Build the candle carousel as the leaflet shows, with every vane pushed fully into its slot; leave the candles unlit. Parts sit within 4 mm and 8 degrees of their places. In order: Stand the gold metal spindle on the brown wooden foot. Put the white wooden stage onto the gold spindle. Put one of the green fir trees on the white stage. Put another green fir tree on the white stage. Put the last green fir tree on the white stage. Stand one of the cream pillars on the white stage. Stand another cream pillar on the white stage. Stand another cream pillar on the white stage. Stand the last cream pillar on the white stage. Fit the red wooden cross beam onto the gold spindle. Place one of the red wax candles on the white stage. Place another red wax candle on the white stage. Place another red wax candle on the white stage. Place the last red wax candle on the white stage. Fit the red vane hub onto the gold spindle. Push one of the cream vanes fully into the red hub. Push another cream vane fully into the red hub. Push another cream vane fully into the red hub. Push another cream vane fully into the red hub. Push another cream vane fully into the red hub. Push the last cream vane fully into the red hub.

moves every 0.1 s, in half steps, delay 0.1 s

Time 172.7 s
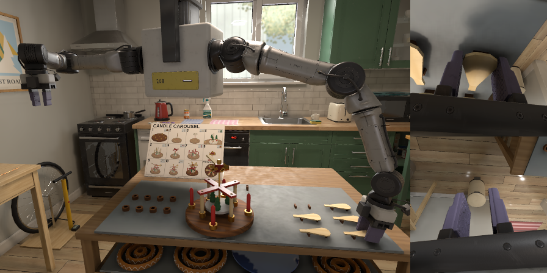C513 R345520472500600499599500513028e328476552 L623619411483599503488501401041e607501439

hold
L500488500
L499472501
L496452499499502499500
L489438494500506497500
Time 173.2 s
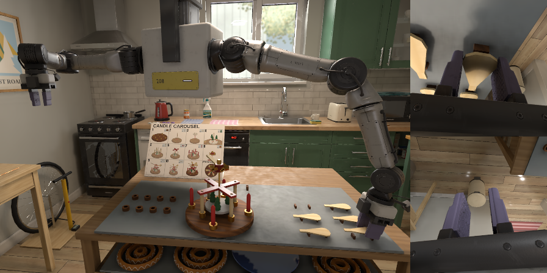C513 R345520472500600499599500513028e328476552 L623615411483599502488500401041e608498440

L479432490500516492500
L469434489501524487500
L460436489501528484500
L442438491501528484500
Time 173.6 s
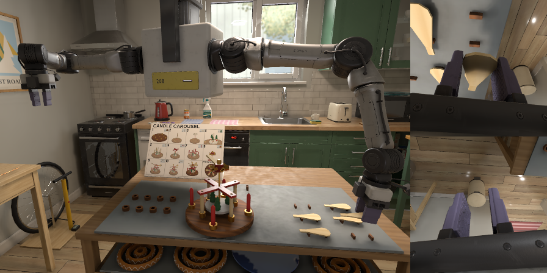C513 R345520472500600499599500513028e328476552 L617600409491600504475502403041e613484444

L424440492503528486500
L407448495504528484500
L394454497505532483500
L388462500507534482500
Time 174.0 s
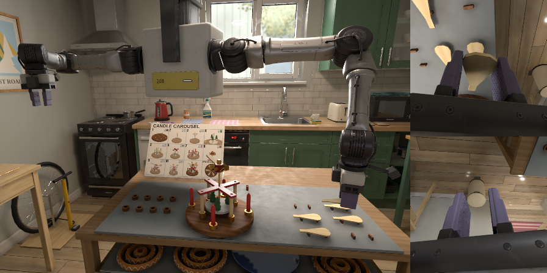C513 R345520472500600499599500513028e328476552 L599587408505600506455508411041e615475449

L385466503508532483500
L383470505508530483500
L381474507510528484500
L380476505511528486500
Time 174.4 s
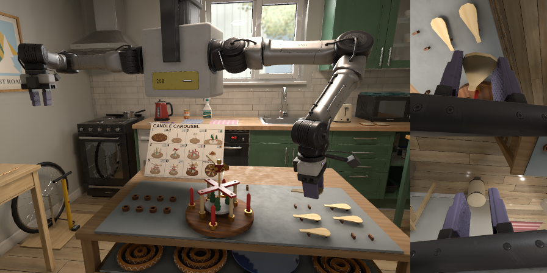C513 R345520472500600499599500513028e328476552 L574580408520598508437520425041e613479444

L380478505511528486500
L380478508513530484500
L381476510515532484500
L383478508515530484500e414570416
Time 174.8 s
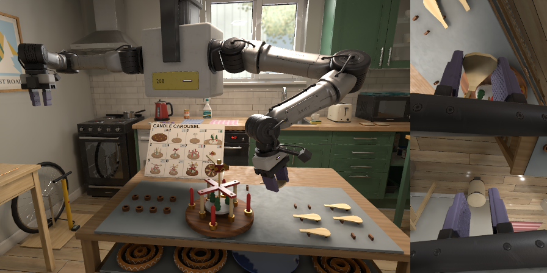C513 R345520472500600500599500513028e328476552 L547574410533594511425533443041e604494431

L384478510515526484500
L398482515513520487500
L418492521511516491500e422538448
L449500523508510494500e443518464
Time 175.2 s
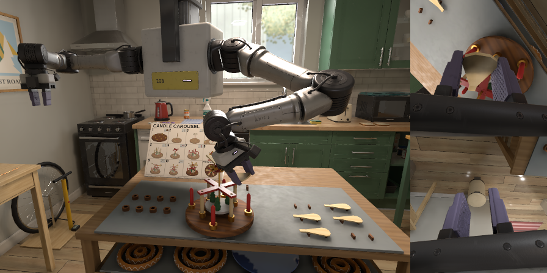C513 R345520472500600500599500513028e328476552 L524570413545588512420546461041e585508414

L473502521504506499500e469506481
L489504523e484500490
L492506523e490500493
L494504514e493500496
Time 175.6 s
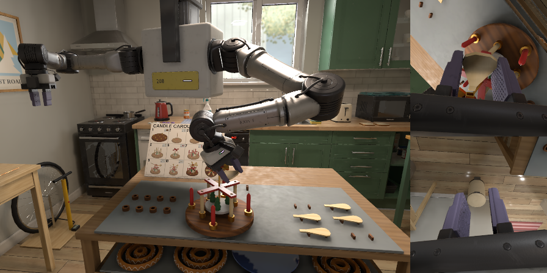C513 R345520472500600500599500513028e328476552 L518570418547587513420549466041e576511409

hold
hold
hold
L500498503499498499500
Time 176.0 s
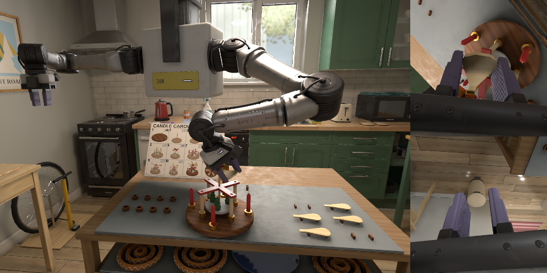C513 R345520472500600499599500513028e328476552 L518571419547587513420548466041e575511408

L500496506496498496500e494492492
L501496507496498496500e491488489
L500496506497498497500e493488490
L500498506499498499500e493492493
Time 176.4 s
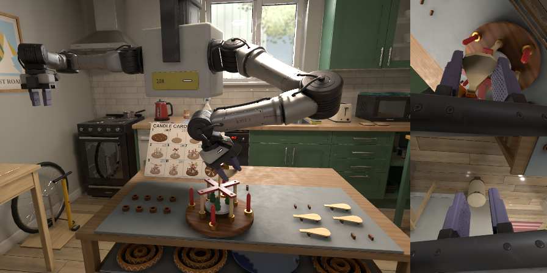C513 R345520472500600499599500513028e328476552 L518570420549587512421549463041e574509407

L497500506e494492492
L499502507e493492493
L499502507e493492493
L497502509
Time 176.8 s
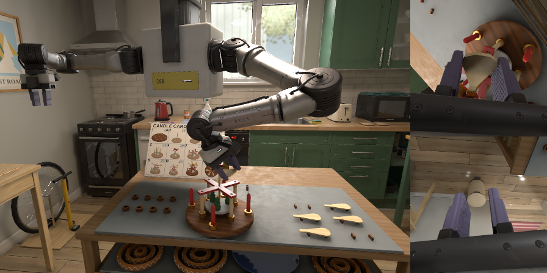C513 R345520472500600499599500513028e328476552 L518570422549586511422549462041e573508405

L496502510501500501500
L496504513503500500500
L494504511503502500500
L494504511503502500500
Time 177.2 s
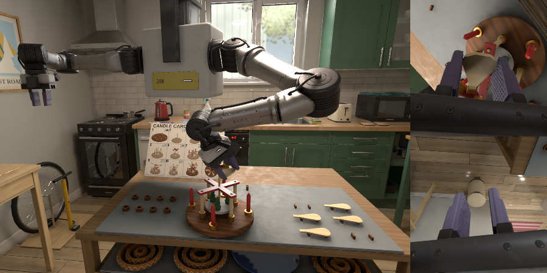C513 R345520472500600499599500513028e328476552 L517571424549586512422550463041e572508405

L496504510
L497504511503500500500
L496504510
L497502503501500501500
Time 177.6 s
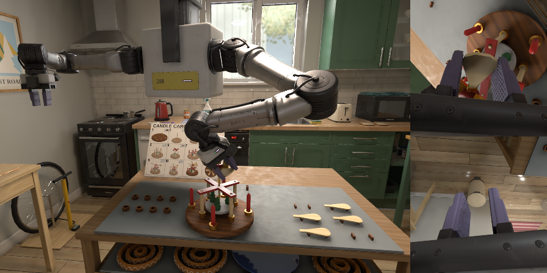C513 R345520472500600499599500513028e328476552 L516572426549586514421550465041e570509405

L501502493
L504500490
L503500491
L501500493
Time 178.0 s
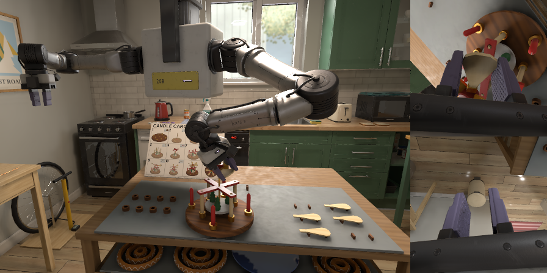C513 R345520472500600499599500513028e328476552 L516572425548586514421550465041e571509405

hold
L500500500
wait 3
L500500500500500500511
hold
hold
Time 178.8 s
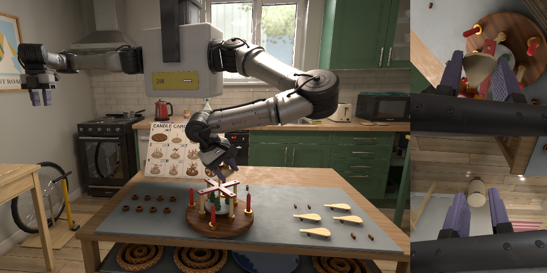C513 R345520472500600499599500513028e328476552 L516572425548586514421550465041e571509405

hold
hold
hold
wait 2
L489484500
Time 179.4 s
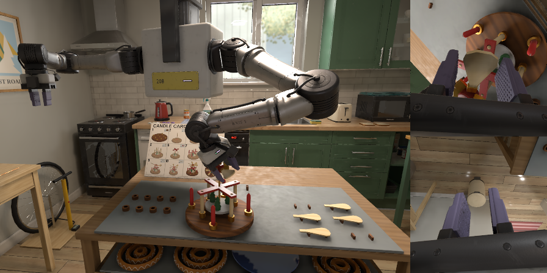C513 R345520472500600499599500513028e328476552 L516572425548586514421550465052e571509405

L479462502e479478479
L473436507e469448464
L477422509e466428461
L493432501e484428473
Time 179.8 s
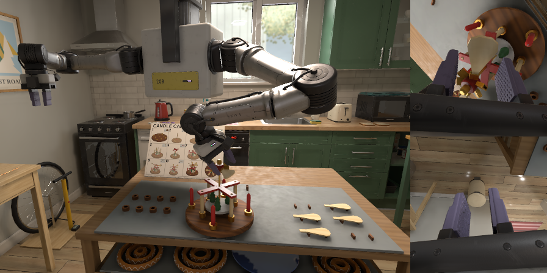C513 R345520472500600499599500513028e328476552 L512564426548586514421550465052e567503401

L507454493e506450491
L508478494
hold
hold
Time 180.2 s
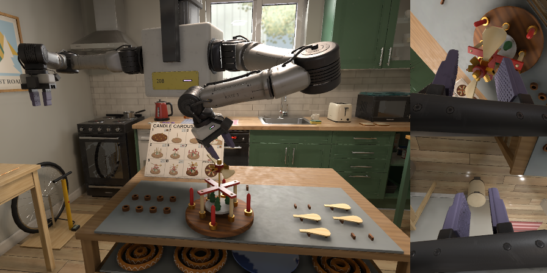C513 R345520472500600499599500513028e328476552 L512553425548586514421550465052e566493397

L500500500
B499500501
B491498507
L501500501 B477494517
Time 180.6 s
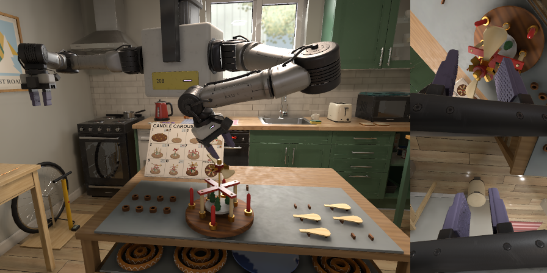C513 R345520472500600499599500514028e328476552 L512553425548586514421550464052e566493398

B463490527
B452488535
B448489538
B449491537
